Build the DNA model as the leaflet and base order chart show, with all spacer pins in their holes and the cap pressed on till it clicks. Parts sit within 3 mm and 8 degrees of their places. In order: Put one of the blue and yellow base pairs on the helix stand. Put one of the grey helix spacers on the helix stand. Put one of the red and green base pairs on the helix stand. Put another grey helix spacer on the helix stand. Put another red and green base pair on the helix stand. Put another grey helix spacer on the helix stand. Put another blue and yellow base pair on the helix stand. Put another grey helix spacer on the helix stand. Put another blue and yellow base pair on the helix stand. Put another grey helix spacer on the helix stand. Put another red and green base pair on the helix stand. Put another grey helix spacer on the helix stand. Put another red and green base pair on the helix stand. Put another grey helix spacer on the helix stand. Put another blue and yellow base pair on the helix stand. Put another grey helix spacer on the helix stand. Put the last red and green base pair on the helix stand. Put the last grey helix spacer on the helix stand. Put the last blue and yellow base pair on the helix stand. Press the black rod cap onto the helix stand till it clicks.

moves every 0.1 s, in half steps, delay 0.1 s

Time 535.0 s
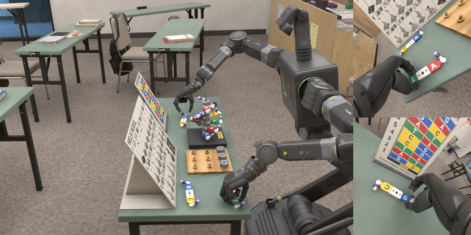C524 R503690702500600500402500519039t515520625i524573625m507574626r490541566l478539559e578616753 L544700522500600500600500497024t515475625i523436625m506437625r490460566l479461560e640633496

L503496500t500492498i500502499m500504498r500500499l500500499
L503476500t501483496i499505498m499509497r500500497l501500497
L501450504t502476493i499508497m499511496e510508501
L498428516t502478494i499509497r500500497e506510503
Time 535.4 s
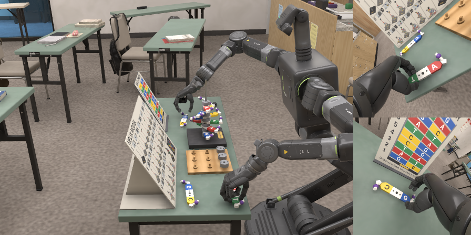C524 R503690702500600500402500518039t515520625i524573625m507574626r490541566l478539559e578616753 L544697522500600500600500497022t515473624i523437625m506437625r490460564l479461558e641633496

L498422530i499510497r500500497l501500497
L497434537500494500500m500510496
L497454542500488500500r500500497
L494456557500484500500r500500497l500500498
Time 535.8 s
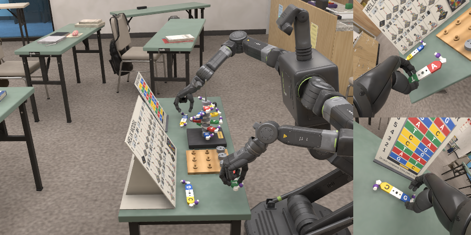C524 R503690702500600500402500518039t515520625i524573625m507574626r490541566l478539559e578616753 L543683529500600500600500501021t515473624i524437625m506437625r490460561l479461555e639634496

L491448573500484500500
L491440585500484500500
L491436590500482500500r500499498l500499498
L491436590501482499500
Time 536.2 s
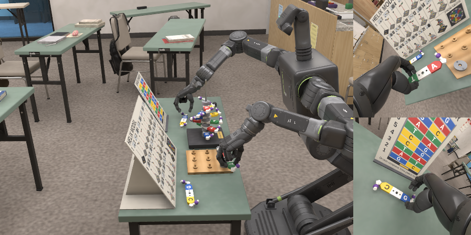C524 R503690702500600500402500519039t515520625i524573625m507574626r490541566l478539559e578616753 L541671545500600500599500513021t515473624i524437625m506437625r490460558l479461553e624629495

L491436590503482500500
Re500498500 L491436590503482500500e385434526
L492434592500482500500r499498499l500499499
L491434590500482500500
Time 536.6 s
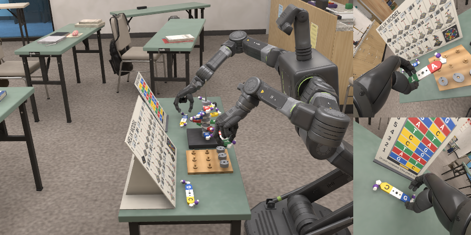C524 R503690702500600500402500518039t515520625i524573625m507574626r490541566l478539559e578616753 L539658564499600501596500526021t515473624i524437625m506437625r490459557l479460551e600616500

L491438590501482499500
L491436590503482500500e405422577
L492434592501482501500e417418584
L492434589500482500500
